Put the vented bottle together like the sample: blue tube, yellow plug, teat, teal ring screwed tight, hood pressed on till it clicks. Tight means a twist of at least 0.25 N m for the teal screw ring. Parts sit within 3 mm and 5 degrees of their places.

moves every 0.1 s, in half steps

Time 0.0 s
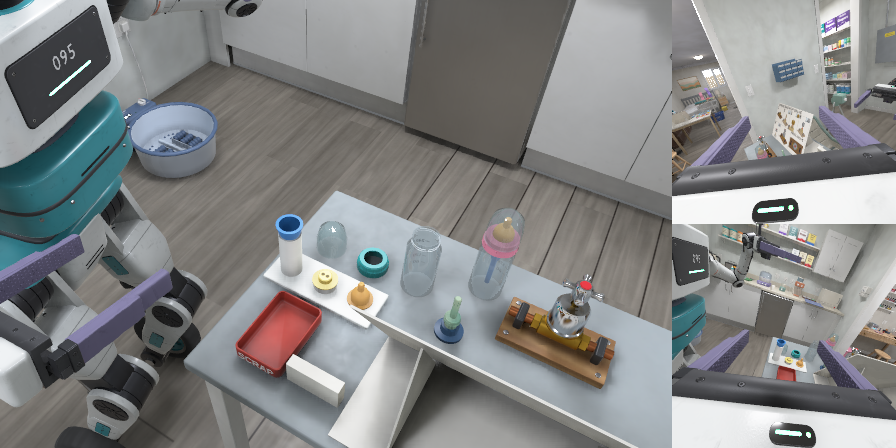C546 R441622351550518585587485453128e356658319 L485580441550507414413509451128e447632549

hold
B505500504
B518500514
B534501526
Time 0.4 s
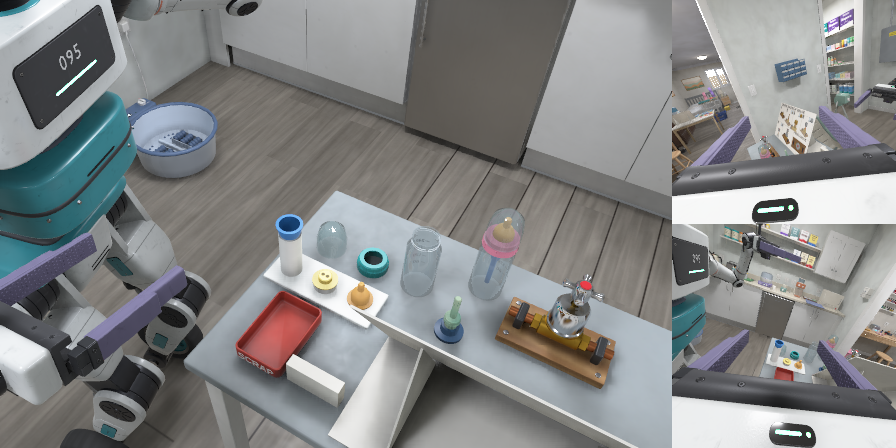C546 R448622352547518586588485455128e361658318 L489580443552507415415509448128e448632549

L509504500 B545501534
R506502501 B549502537
L499500502 B544501534
B532501525
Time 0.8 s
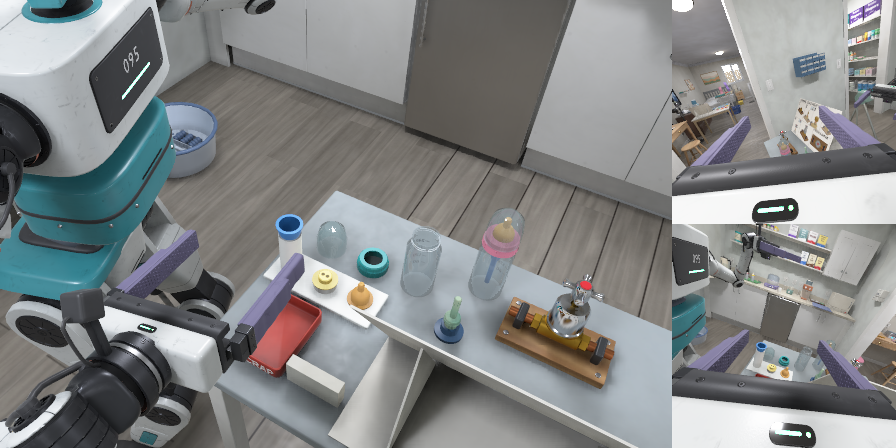C546 R477622356538518591592485465128e394658313 L509580452561507421421509440128e455632553

B515500512
L494496498
hold
hold
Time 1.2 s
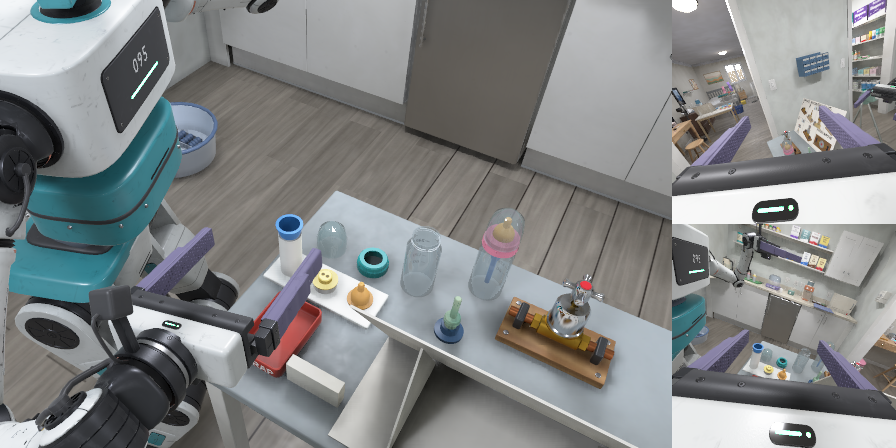C546 R479622357537518591593485466128e400658313 L510580452562507422421509439128e457632553

hold
R500500500
hold
hold
hold
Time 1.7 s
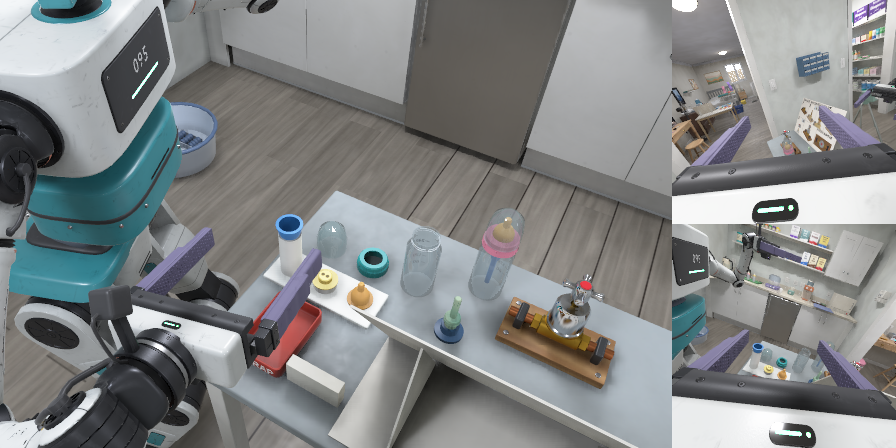C546 R479622357537518591593485466128e400658313 L510580452562507422421509439128e457632553

L516514472506498507460
L533530444513494516460
L543548427517492521460
L544562423520490524500
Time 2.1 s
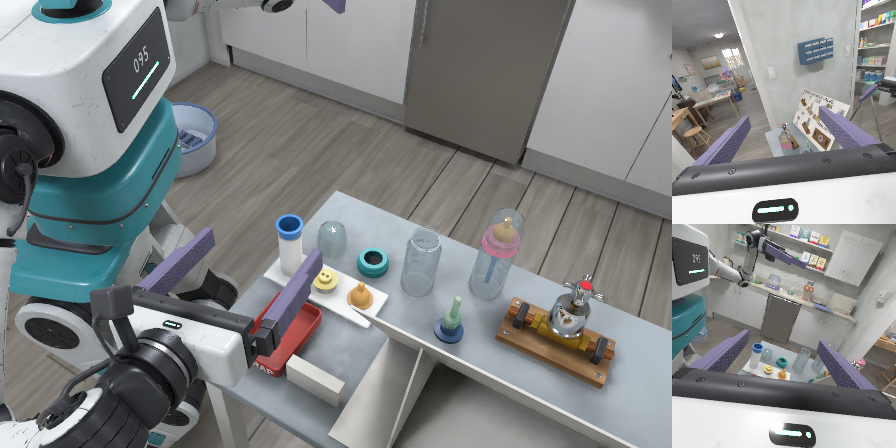C546 R480622357537518591593485466128e400658313 L516586442563520425423507437127e469627545

L541572426520490524460
L538580432520490524469
L536588437520490524500
L534590441520490524500
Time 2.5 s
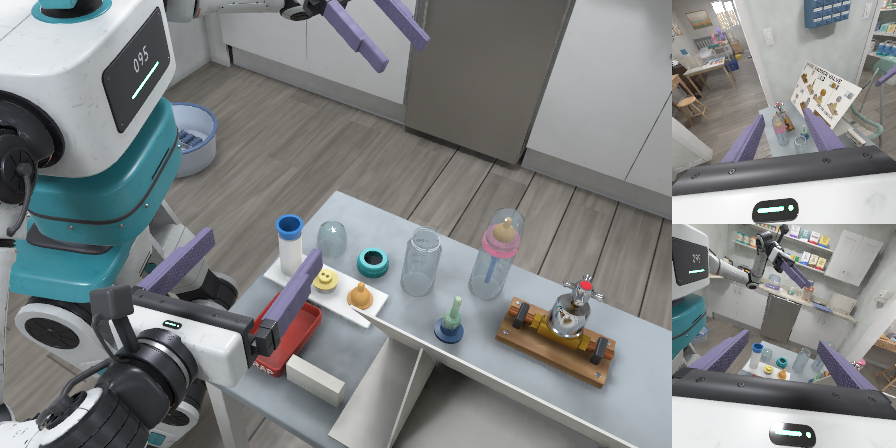C546 R480622357537518591593485466128e400658313 L525603427563542434427503432074e481624528

L531594444519490526500
L529596447519490526500
L528598451520492524500
L525600452520492524500
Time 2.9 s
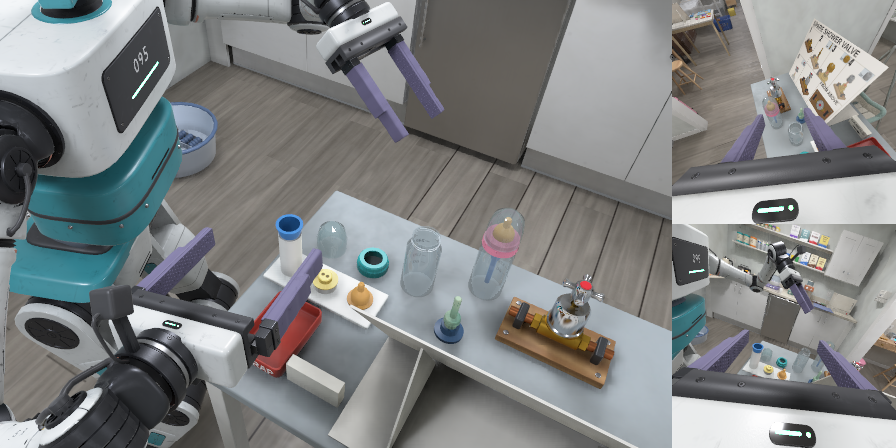C546 R480622357537518591593485466128e400658313 L532624415557563447431500427074e487625513

L522602455520490524500
L521600457520490524500
L521600461520490524500
L520598465518490523500
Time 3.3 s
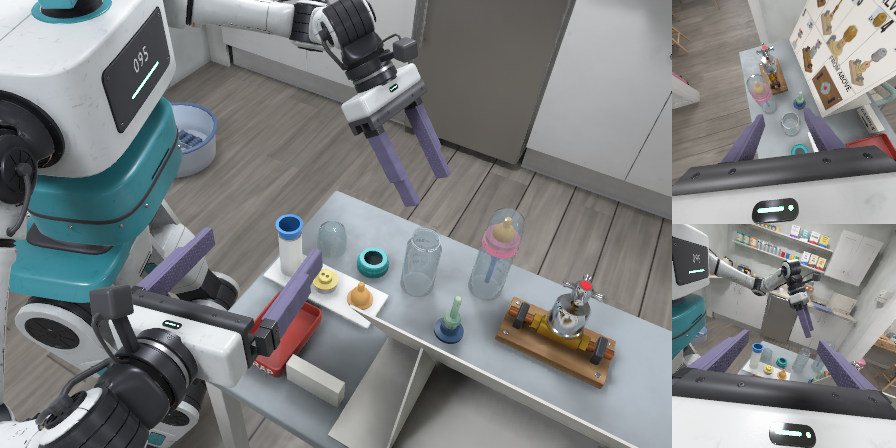C546 R479622357537518591593485466128e400658313 L537647406547580462437500422074e489626497

L515584470515492520500
L510564476512496514500
L506534487506498507500
hold
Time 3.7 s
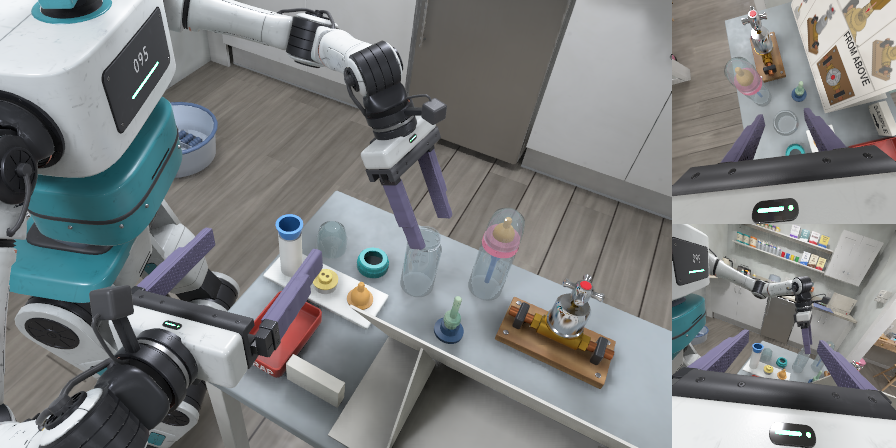C546 R480622357537518591593485466128e400658313 L539661401539588472440500420074e489626487

hold
L500500500500500500500
L500500500
L500502500
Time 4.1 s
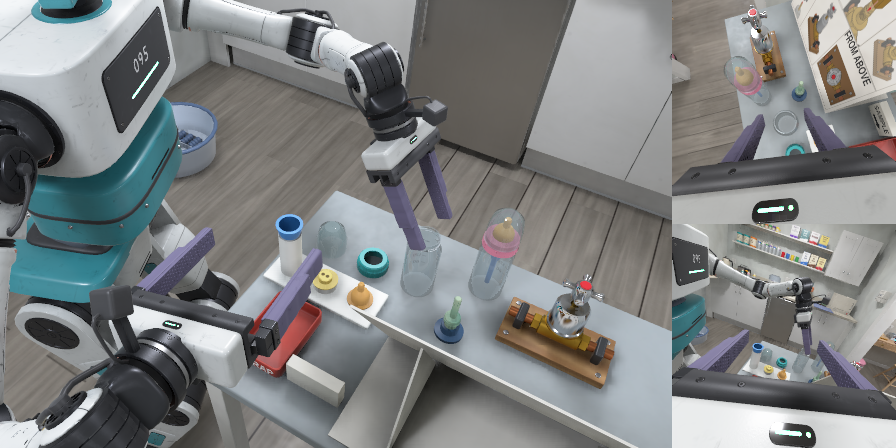C546 R480622357537518591593485466128e400658313 L539661401539588472440500420074e489626487

L500518500
L499538502
L499546502
L497546501
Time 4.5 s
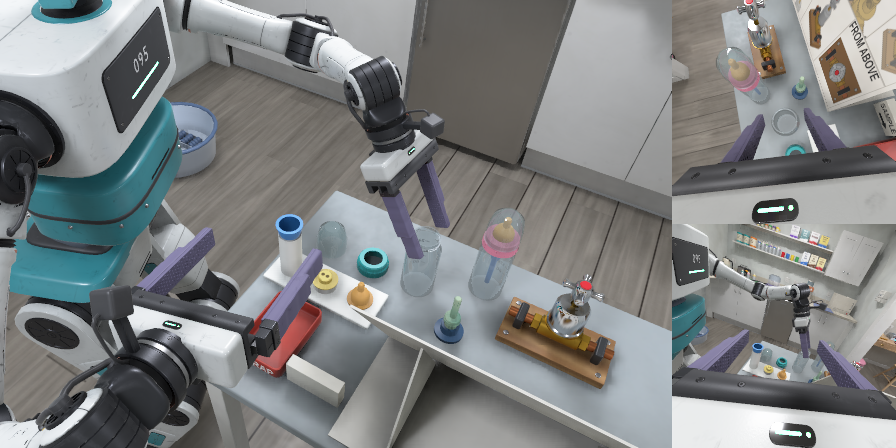C546 R480622357537518591593485466128e400658313 L539668401538588472440500420074e488630488

L498538499
L500526500
L500514500
hold
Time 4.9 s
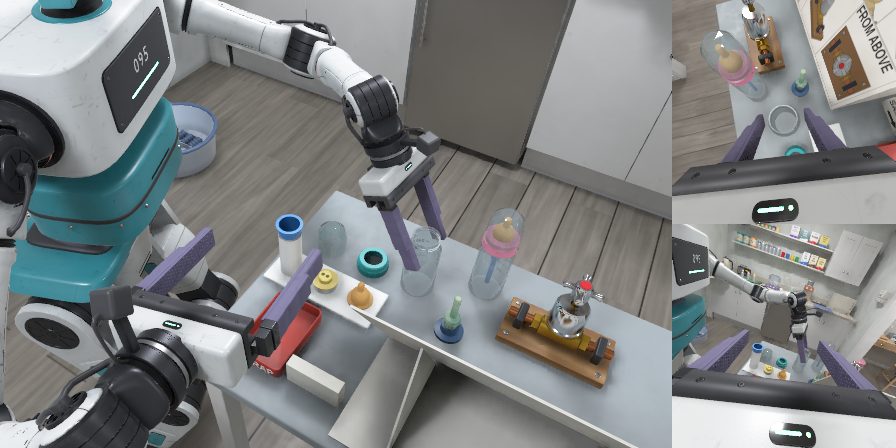C546 R480622357537518591593485466128e400658313 L539674401539588472440500420074e488633488

hold
L500500500499500502480
hold
hold
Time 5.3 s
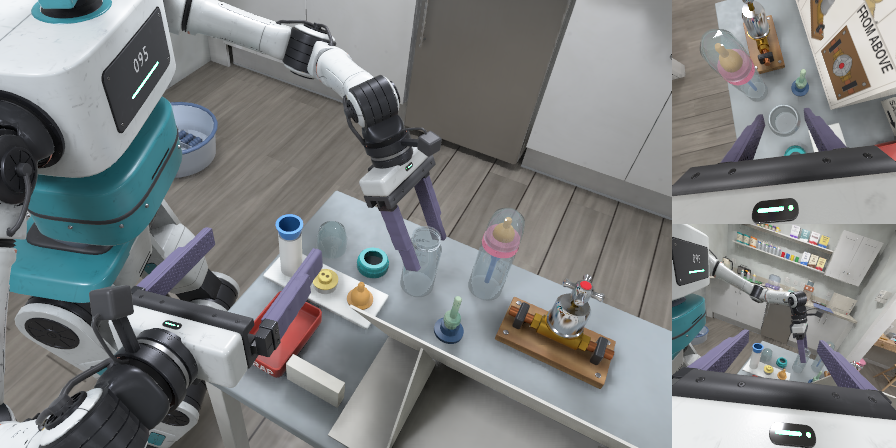C546 R479622357537518591593485466128e400658313 L539674401538588471440499420074e488633488

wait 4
L500500500500500500496
hold
hold
L498468506
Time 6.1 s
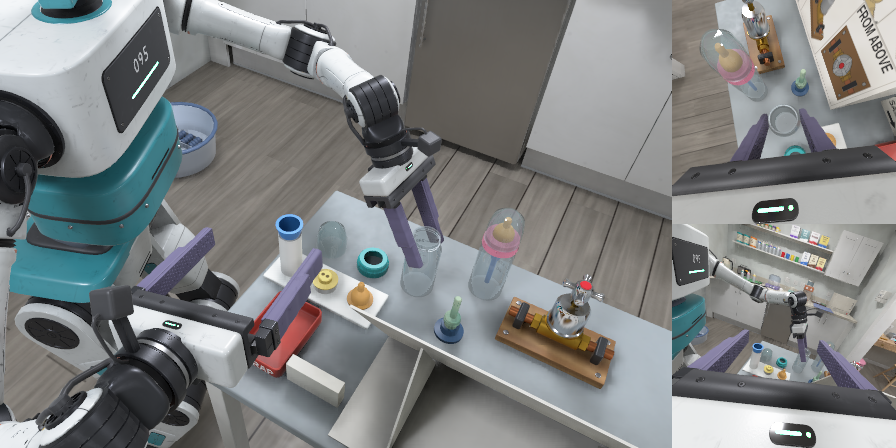C546 R479622357537518591593485466128e400658313 L539674401538588471440499420057e488633488

L493438517
L482436547
L469454576500498500500e499500567
L464476593
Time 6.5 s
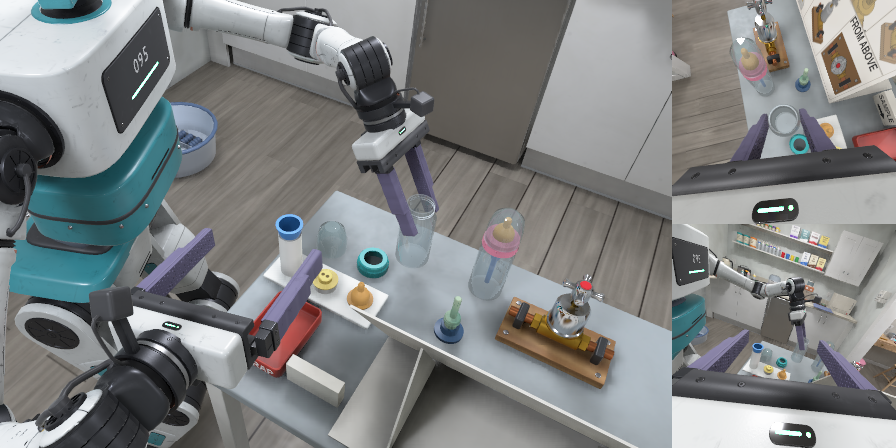C546 R479622357537518591593485466128e400658313 L535662410539588471441500419057e488630497

L461498596
L463524591
L468544580
L480556552
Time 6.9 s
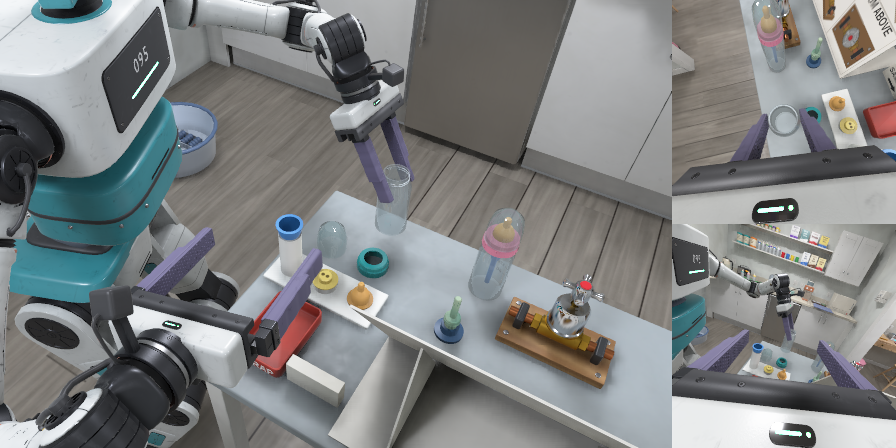C546 R479622357537518591593485466128e400658313 L527665430539587471441500419057e483635517

L490556522
L498538506
L500516500500500500517
L500506500
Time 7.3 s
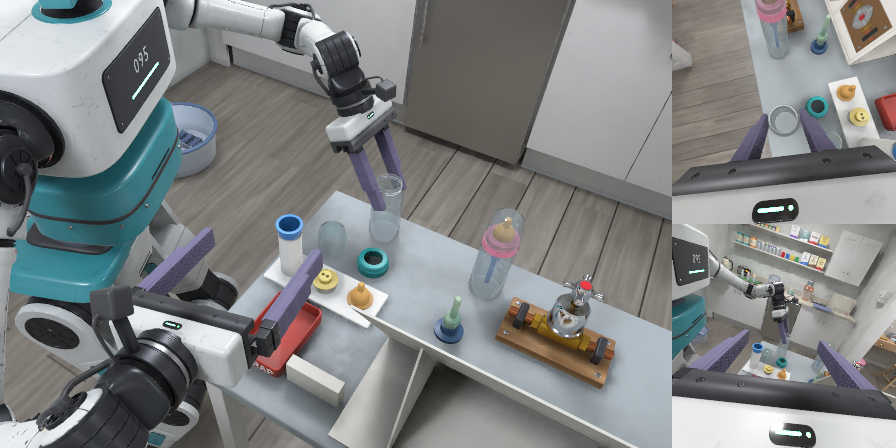C546 R480622357537518591593485466128e400658313 L526674433538588471441499419057e480639520

hold
hold
hold
hold
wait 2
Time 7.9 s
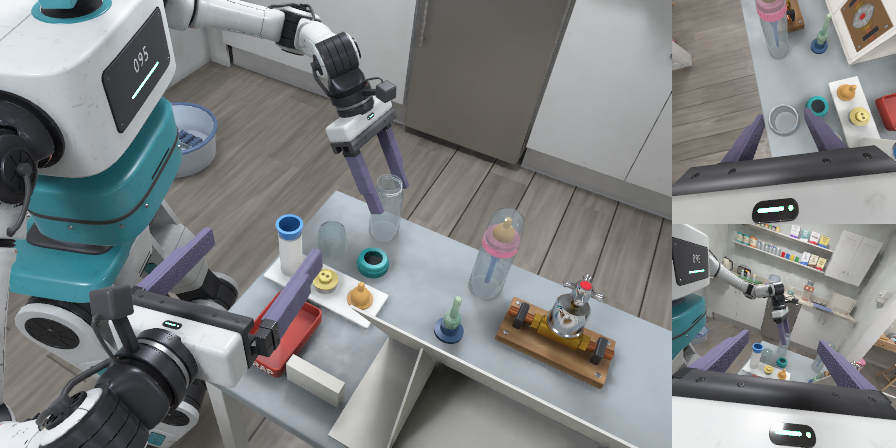C546 R479622357537518591593485466128e400658313 L526674433538588471441499419074e480639520

R507496525491504507460 L500466500
R514494554481508514460 L499432502
R517500573475510518460 L498432510493510495500
R520508580474512519500 L497452518487520490500
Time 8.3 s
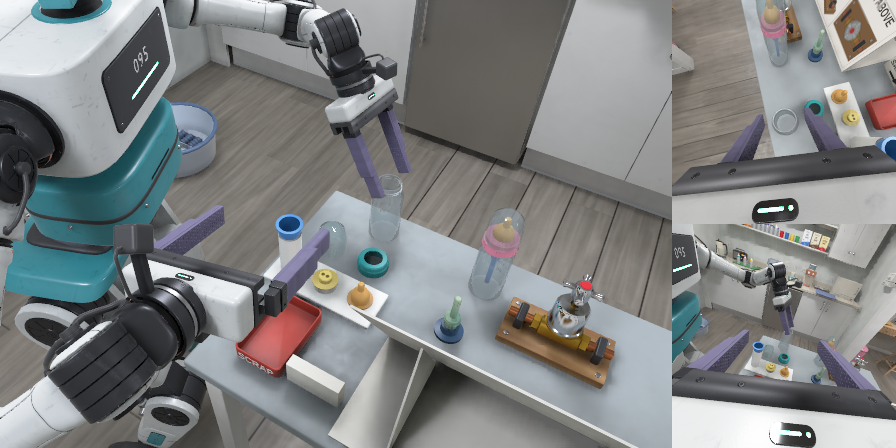C546 R482622367538532586592489463124e401651308 L526663433539587469439499421074e481634521

R518518584473514521460 L495472526481524488500
R513530582472514520460 L494486530478526486514
R509542576472514520477e550434480 L492502529478528486500
R506550572473514521500e583474505 L493514527478528486500
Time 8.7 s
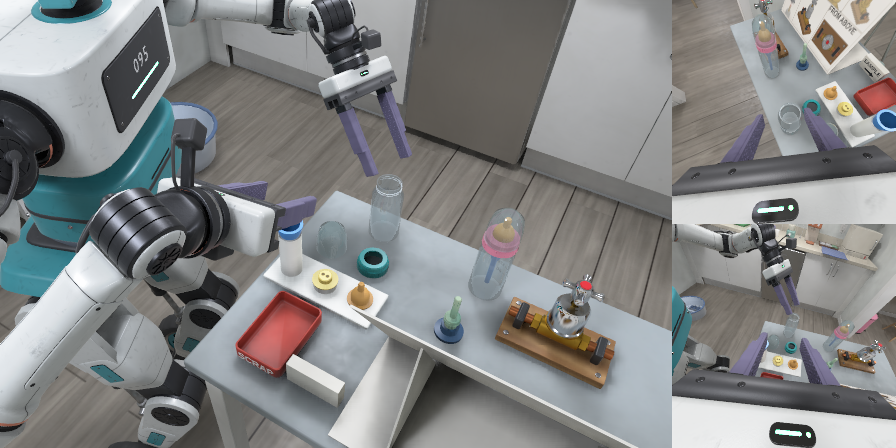C546 R485628384539557573589495456061e409634301 L524660440539576448424495435074e470637538

R505556570473512521500e603496523 L494522524478528486500
R503562564472512520500e609502534 L493526521478528486500
R499568558472514520500e606504546 L492528518479528484500
R496572555472514520500 L493530517479528484500
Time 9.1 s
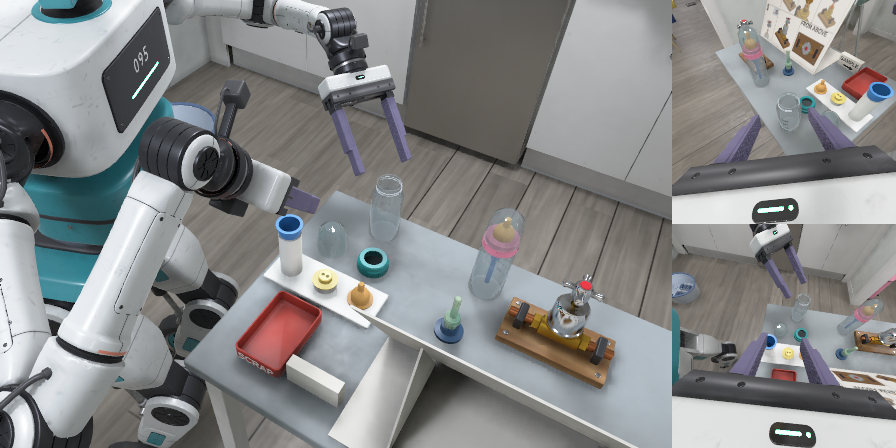C546 R485642399535576555585499448061e432634308 L522665444533562429411495454088e456640551

R496572550472512520500 L494530515480526485500
R494570545474512519500 L494532513480526487500
R493560536478510516500 L495526511481522488500
R494546528482508512500 L495518507485516489500
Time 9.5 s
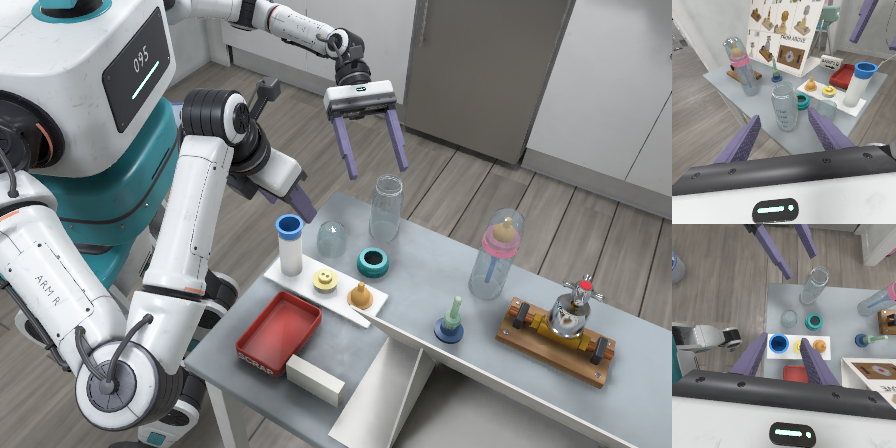C546 R484657409526590536580500440061e450635322 L521672447525547415404498471088e448644554

R496526514491504507500 L497510503494510493500
R498508504 L498504499499504497500
hold
R500500500500500500500
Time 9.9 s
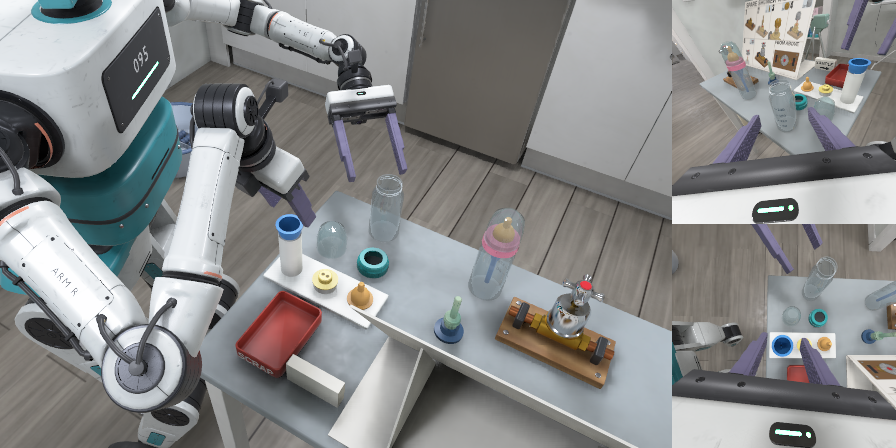C546 R484660410524592531579500439061e453635326 L521673448522544413403501476088e447646553

R500502500 L502502496
R498514499 L507512473
R496528498 L514524447
R499530497 L518532434501500503500
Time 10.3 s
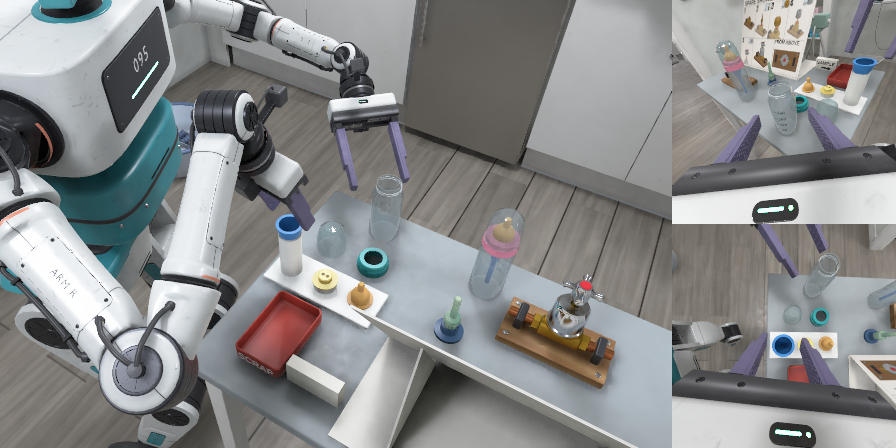C546 R483663410524592531579500439061e452637325 L523676442522544413403500476088e450649549

R498524499 L517534431
R500512500 L514528443
L510520461
L506510481
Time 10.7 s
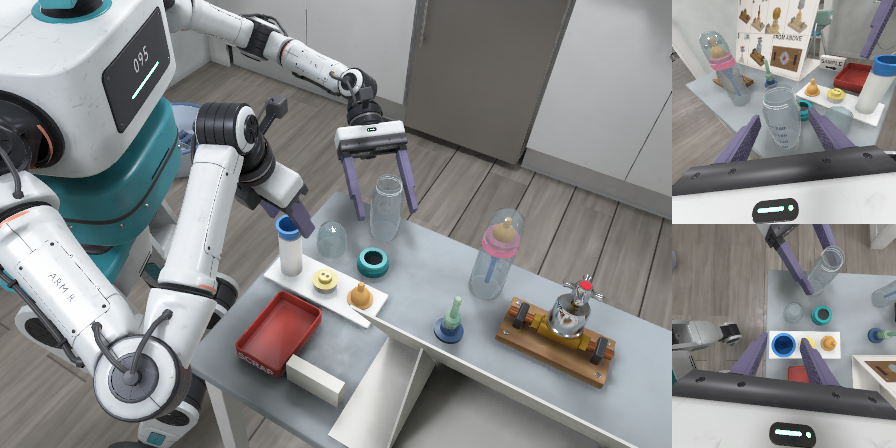C546 R483667410524592531579500439061e450639324 L526682429521544413403499476088e457654540

L501504494
hold
R500500500500500500481 L499500502500500500464
L500500500
hold
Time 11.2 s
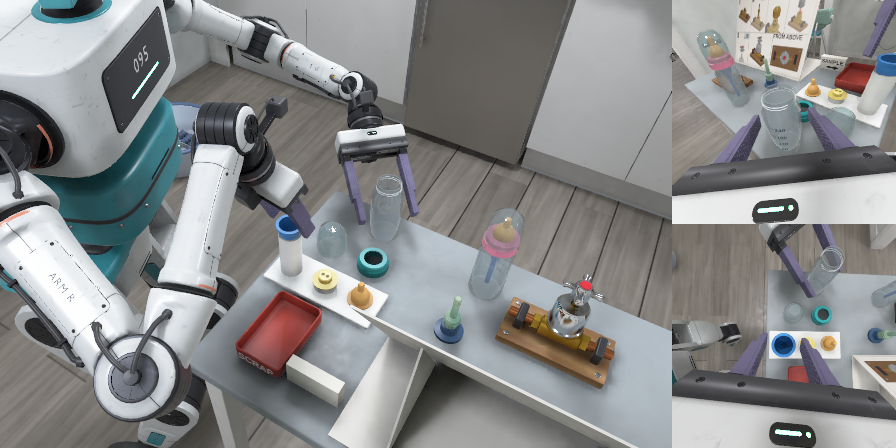C546 R483667410524592531579500439061e450639324 L526682428522544413403500476088e457655539

hold
hold
hold
hold
hold
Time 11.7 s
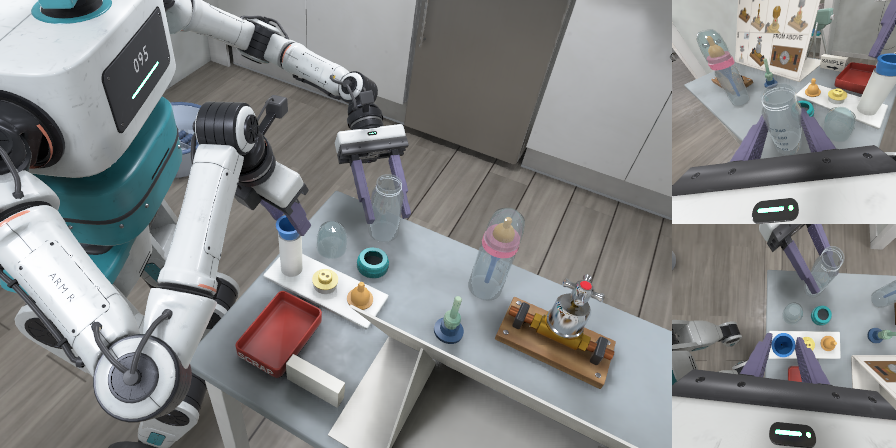C546 R483667410524592531579500439043e450639324 L526682428521544413403500476057e457655539

R500468500 L500500500500500500495
R500434500502502501500e526452505
R500412500500508500500e534422502
R503400499499512502500e532402501
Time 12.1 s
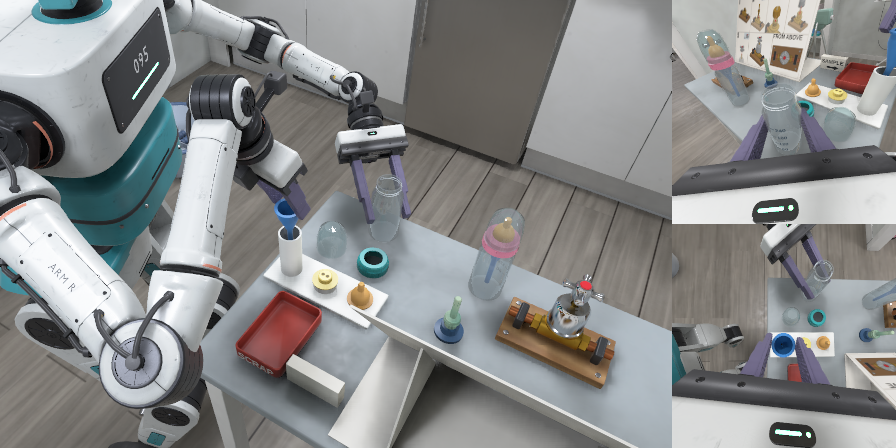C546 R483654410525592531577500437043e455629325 L526682428521544413403500476057e457655539

R508396501499514502500e527392503
R517400507500514500500e522398510
R538416523500514500500e522406525
R563434536500514500500e527426542
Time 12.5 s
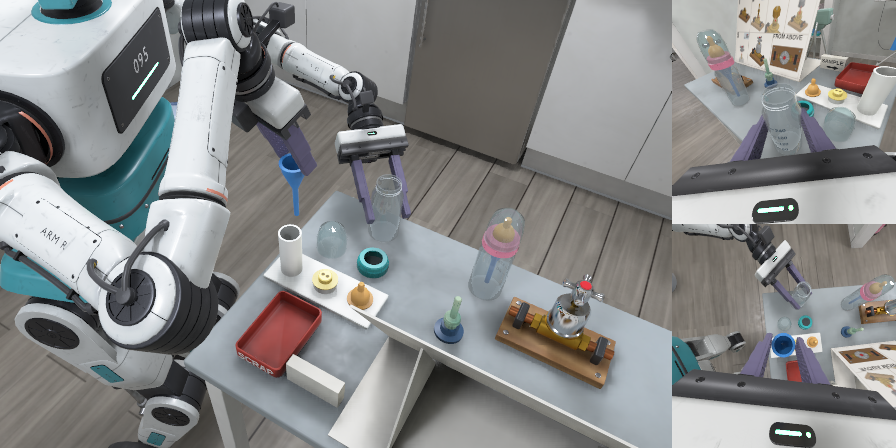C546 R488633412528592527570500429043e461606328 L526682428521544413403500476057e457655539

R579458545500514500500
R588478549500514500500
R591492552501514498500
R593502553502514496500
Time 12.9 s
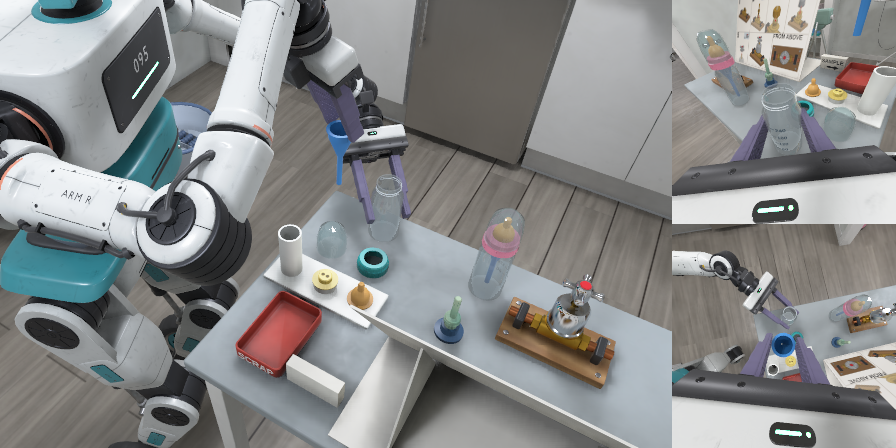C546 R506627423529593524562501422043e468599342 L526682428522544413403500476057e457655539

R591514551502514496500
R588528549501514498500
R568554538501514498500
R545578526502516496500
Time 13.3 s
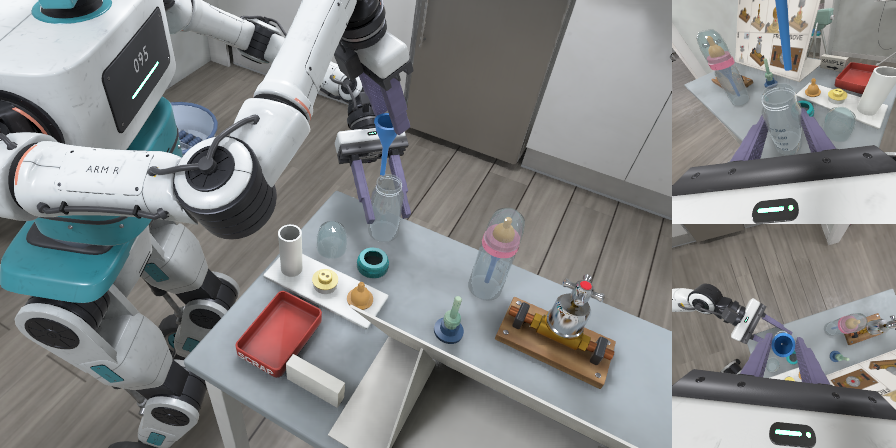C546 R524633433532593521553501415043e473599356 L526682428522544413403500476057e457655539

R524594510502514496500 L500500500
R507600503501512498500
R503588499501510498500
R500564500
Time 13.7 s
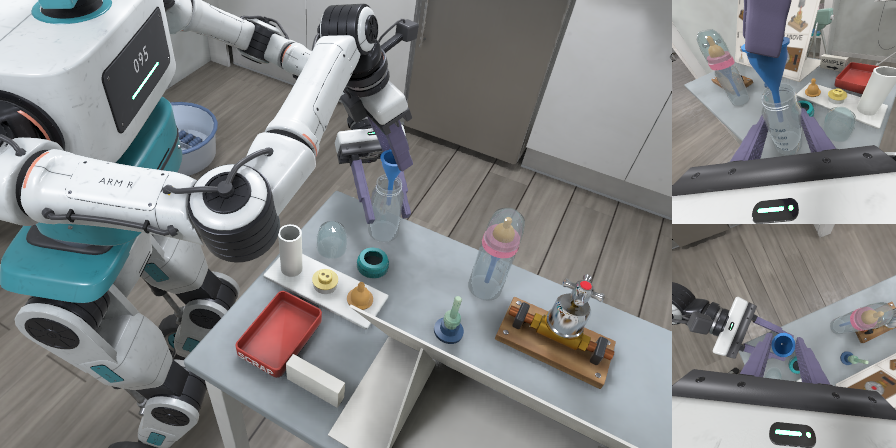C546 R527653434535592518545500411043e473609356 L526682428521544413403500476057e457655539

R498534499
R498512499
hold
hold
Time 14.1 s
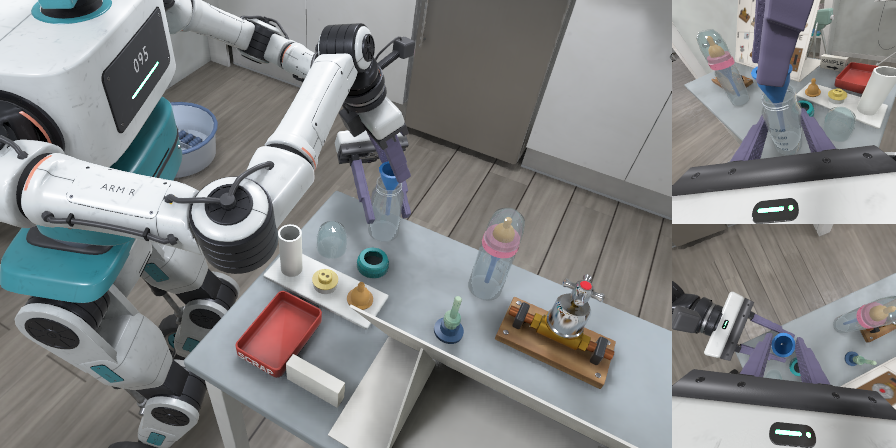C546 R527657434535592518545500410043e473612355 L526682428521544413403500476057e457655539

R498512499
R498524499
R498526499
R498520499
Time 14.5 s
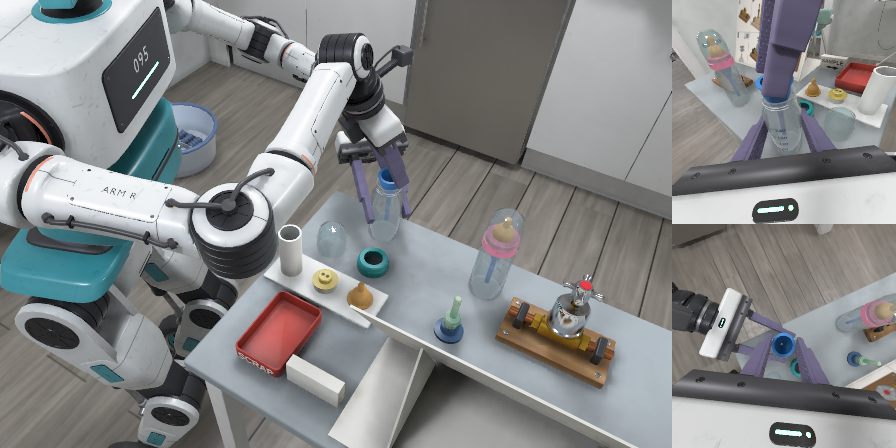C546 R526661434535592518545500410043e473614355 L526682428521544413403500476057e457655539

R498514499
R500512500
R500510500
hold
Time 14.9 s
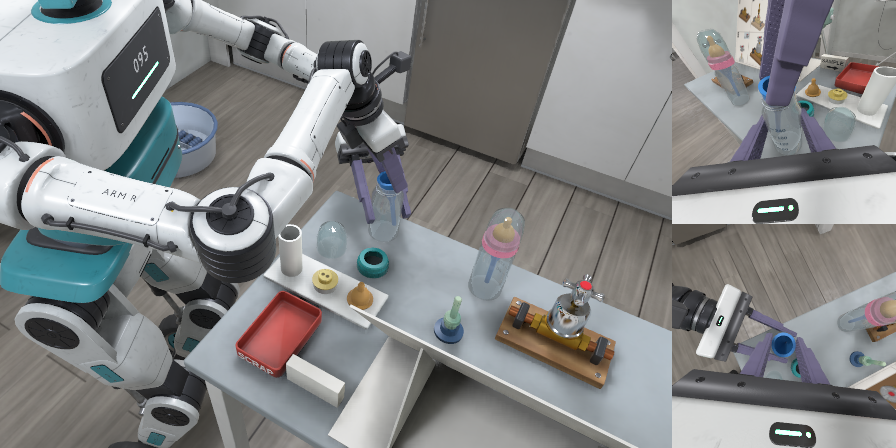C546 R526663434535592518545500411043e473615354 L526682428521544413403499476057e457655539

R503502499
hold
R503500499500500500518
hold
hold
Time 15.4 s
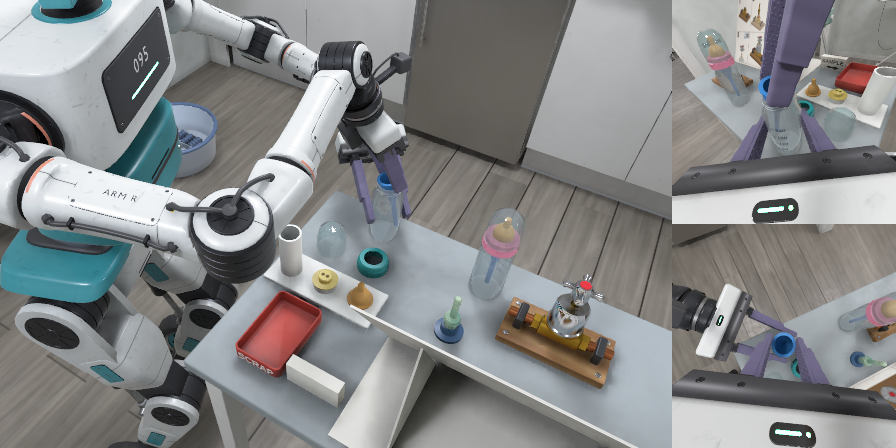C546 R526663434535592518545501411043e473615354 L526682428521544413403499476057e457655539

hold
hold
hold
hold
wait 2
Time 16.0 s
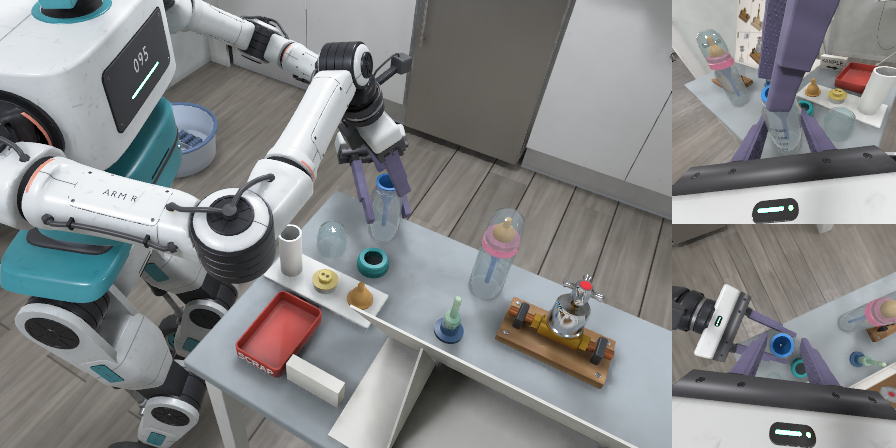C546 R526663434535592518545500411061e473615354 L526682428521544413403500476057e457655539

R488474486499506502500
R476454470499514502500
R457460444499522502500
R440482422499526502483
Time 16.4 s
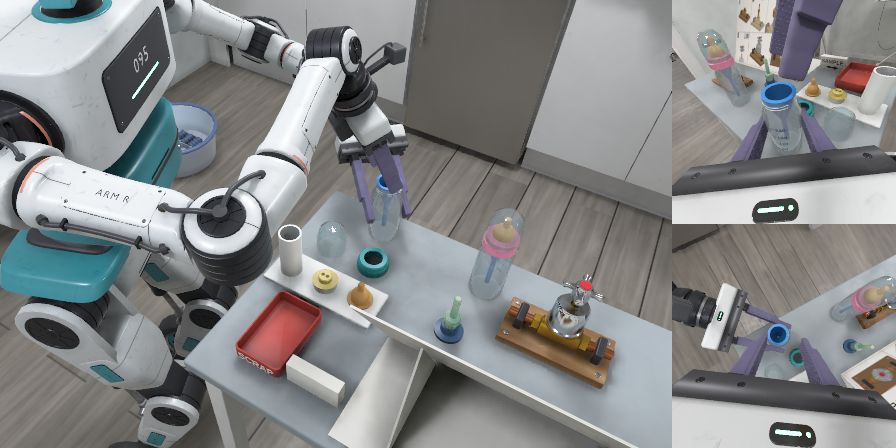C546 R521657428536592514536501407061e472612349 L526682428521544413403500476057e457655539

R432496412499528502500
R431510413498530504500
R436534420498530504500
R444558428498530504500
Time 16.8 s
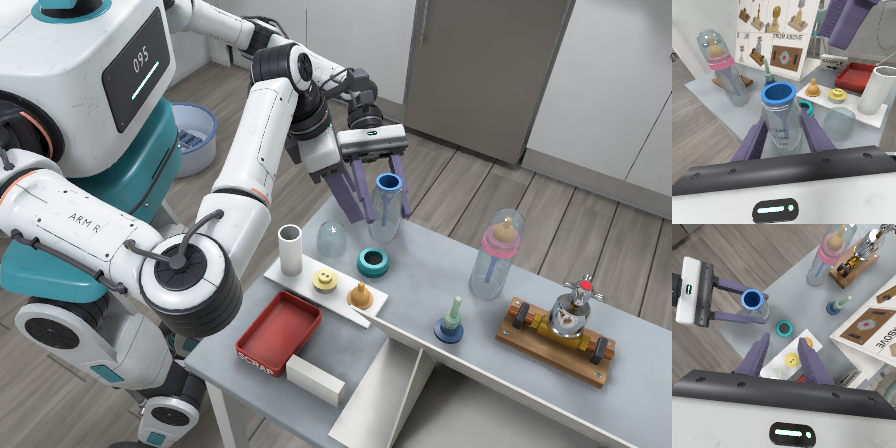C546 R506659409538592506515501401044e464614334 L526682428521544413403500476057e457655539

R457580444498530504500
R470594463498528504500
R485586480498522504500
R493566491499514502500
